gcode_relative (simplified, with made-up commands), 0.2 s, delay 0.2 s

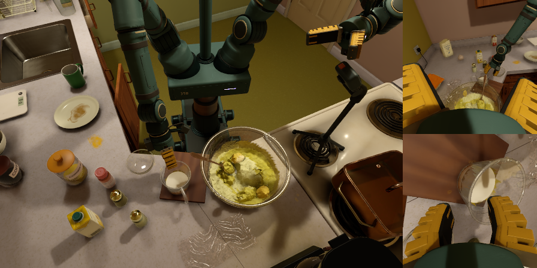R 546 -201 114, 40 13 -91, 87 28 42, 46. L 489 229 488, 35 -93 -12, -90 -31 -30, 87. Camera 941 -129 836, -56 6 -83, 12 99 -1

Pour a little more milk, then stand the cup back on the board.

T1 G91 G1 X1.5 Y1.5 Z-7.1 A0.0 B0.0 C0.0 S44.0
